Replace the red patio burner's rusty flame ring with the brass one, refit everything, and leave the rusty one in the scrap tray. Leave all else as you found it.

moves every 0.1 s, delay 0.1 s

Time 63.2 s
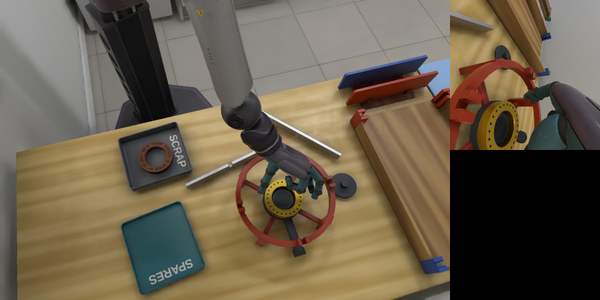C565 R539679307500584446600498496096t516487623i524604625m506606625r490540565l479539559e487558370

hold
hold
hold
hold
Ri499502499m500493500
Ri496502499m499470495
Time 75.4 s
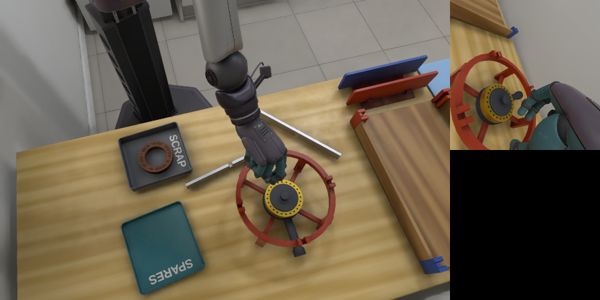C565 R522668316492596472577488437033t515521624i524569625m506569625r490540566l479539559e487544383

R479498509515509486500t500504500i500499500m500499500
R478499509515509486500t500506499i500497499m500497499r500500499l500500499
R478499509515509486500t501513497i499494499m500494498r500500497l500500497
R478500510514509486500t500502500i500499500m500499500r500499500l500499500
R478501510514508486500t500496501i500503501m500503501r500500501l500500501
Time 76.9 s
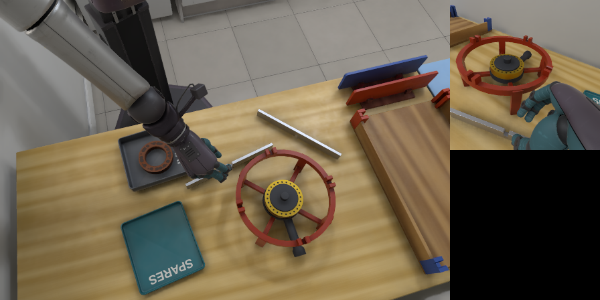C565 R501688327542588521546499411025t515527624i523567625m506567625r490540566l478539559e419569352

R500500502
hold
hold
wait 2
R501500502
hold
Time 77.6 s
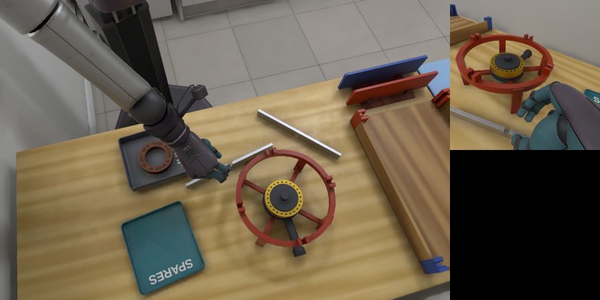C565 R501688328542588521547499411025t515527624i523567625m506567625r490540566l478539559e420569352

hold
hold
R500500501
R500507501
R500516502
R500522502
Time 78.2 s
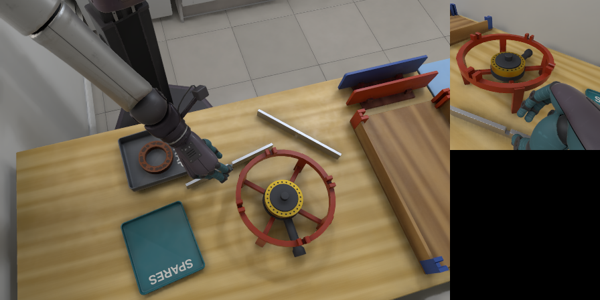C565 R501691328542588521547499412025t515527624i523567625m506567625r490540566l478539559e421571351

R500523501t500505500i500495500m500496500
R500520501
R500517502m500496500
R500510501t500504499i500498499m500498499
Rt500501500i501500500m500499500
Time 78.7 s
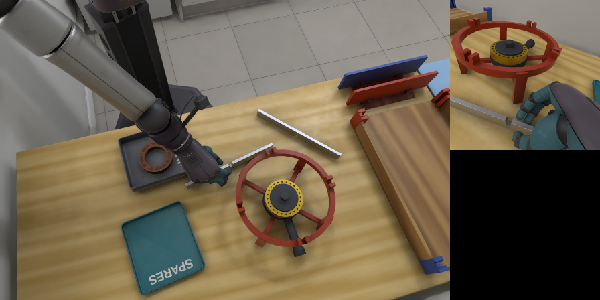C565 R502699328542588521547499412015t515532624i523561625m506563625r490540566l478539559e421579349

Rt500505498i500497499m500498499r500500499
Rt500501501i500497501m500497501r500500501
Rt500501501i500497501m500497501
R500500501t499501501i500496500m500496500
Rt500504500i500494500m500495500
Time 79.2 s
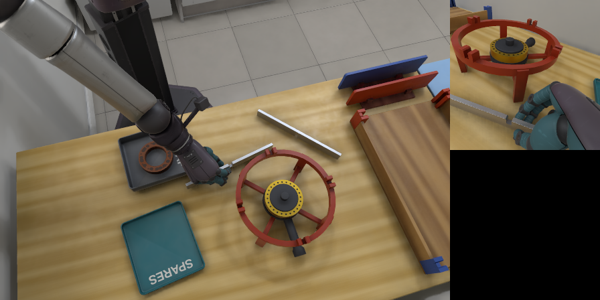C565 R502700328542588521547499412009t515534624i524558626m506559625r490540567l478539559e422579348

Rt500504500i500499500m500495500
Rt500504500m500495500r500500499
Rt500505498i499495498m500498498
Rt501514495i498490497m499495497r500500497l501500498
Rt502523490i498487495m499491494r500500497
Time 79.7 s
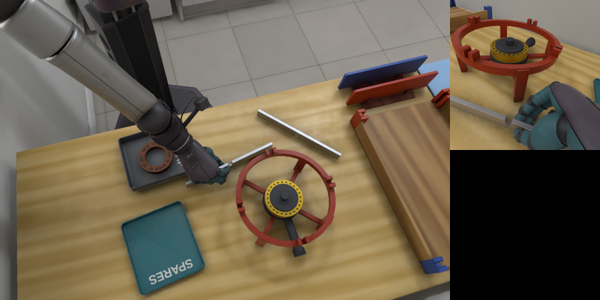C565 R502700328542588521547499412004t515536624i524555625m507556625r490540566l478539559e422580348

Rt503524490m499490495r500500497l501500497
Ri497487495m499490495r500500497
Rr500500497l500500498
R499500501500500499500r500500497l500500498
R499499501503500493500r500500497l500501498
R498496500506500488500
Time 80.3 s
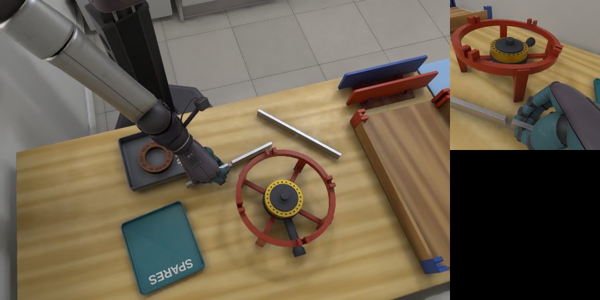C565 R502700328543588521546498411002t515537624i524554626m505555625r490540560l479539554e419582349

R497491499506500489500r500501497l500501498
R497485499
R500483500
R501484501r500501499l500501499
hold
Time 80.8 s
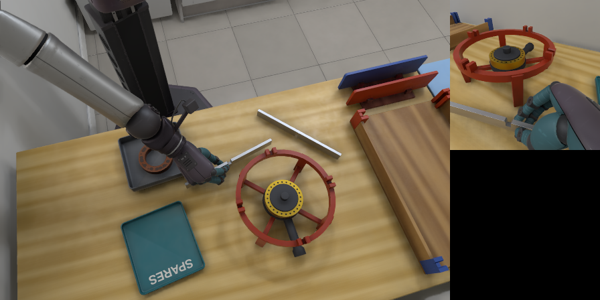C565 R501695328552582526546499411002t515537624i524554626m505555625r490541557l478541552e405588353

R499494501
R499497501500500499500r499501499
hold
hold
R500485500
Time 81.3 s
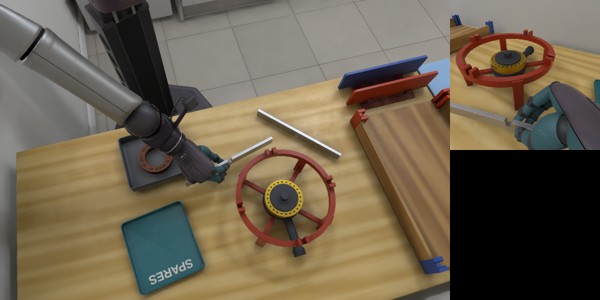C565 R501694328552581526546498411002t515537624i524554626m505555625r490542556l478542551e404587353

R501471500
R503455498500501500500
R507447497500502500500
R513443491500503500500
R520445486500504500500
